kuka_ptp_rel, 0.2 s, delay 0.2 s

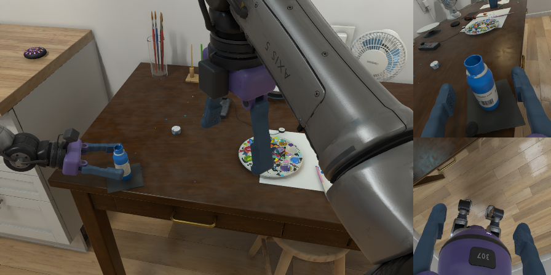R joints 105 -5 -71 70 -81 111 -101, 438 76 343, 0 0 -100, 0 -100 0, 100. L joints 57 106 -111 121 -106 -28 -6, 364 447 61, 88 -32 -34, -34 -94 0, 85. Torso joints 156. Camera 217 -199 628, 42 66 -62, 84 -55 -2

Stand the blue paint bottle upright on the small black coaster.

R: PTP_REL {A1 0.08, A2 -0.05, A3 0.03, A4 -0.24, A5 0.03, A6 0.07, A7 -0.15}
L: PTP_REL {A1 -3.21, A2 4.35, A3 -0.24, A4 0.70, A5 -5.92, A6 -3.75, A7 4.44}
SET_torso({t1 -1.1})
